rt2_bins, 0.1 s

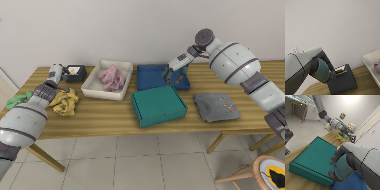R 768 -223 943, -1 8 -100, -13 99 8, 20, tips 22 37 153, 30 78 155, 6 78 154. L 955 417 895, 74 -6 -66, -67 -13 -74, 0, tips 22 -49 153, 25 -66 155, 9 -54 82. Base. Head -5 46. Camera 201 -7 1436, 70 -6 -72, -8 -100 0

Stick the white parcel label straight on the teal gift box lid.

0 128 128 128 128 128 128 212 128 128 128 128 128 128 128 128 128 124 128 143 128 128 128 254 128 128 128 128 127 128 128 128 127 128 128 128 128 128
